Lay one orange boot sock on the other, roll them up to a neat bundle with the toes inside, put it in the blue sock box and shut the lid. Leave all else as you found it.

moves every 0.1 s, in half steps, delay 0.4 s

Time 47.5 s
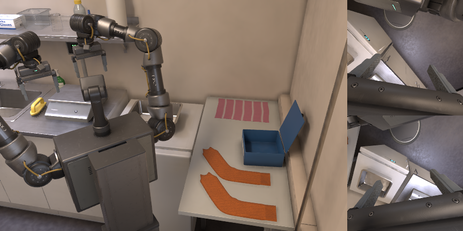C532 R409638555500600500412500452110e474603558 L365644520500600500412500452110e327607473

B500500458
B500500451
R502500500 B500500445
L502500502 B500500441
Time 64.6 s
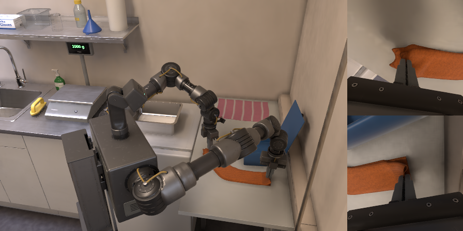C532 R604760514492600501597508477003e557679475 L541760570502600493534493406002e492666606

L496498511
hold
hold
R501500496
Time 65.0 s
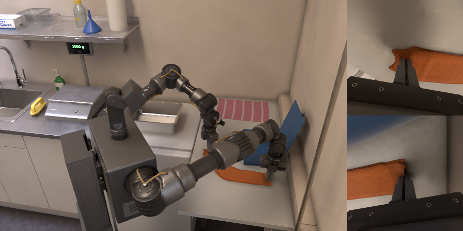C532 R605763514493600501597507477007e556682476 L541763570502600494534493406011e493668606

hold
hold
hold
hold
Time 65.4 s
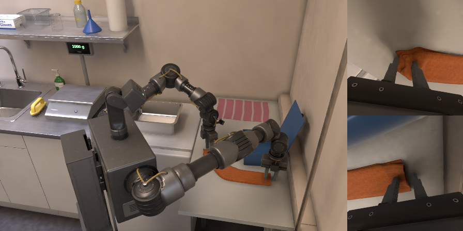C532 R606762514494600501597507477030e556683477 L541763572502600493534493406030e492667607

hold
L500498498
R500500498 L501498496
R500500500 L500498498
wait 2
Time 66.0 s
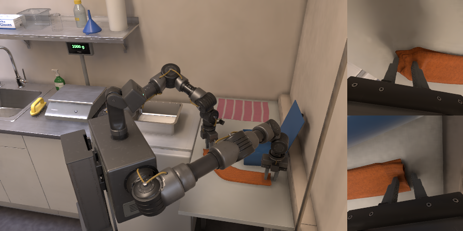C532 R606762513494600501597507477030e556682477 L541763572502600493534493406030e492667607

hold
R504474499500498500506 L497474503500500500506
R507448497500504500509 L496446507
R491428502498532498500 L496420507
R463434508497562495503e507440467 L495408503500500500511
R434454521495580493500e516436446 L491402502
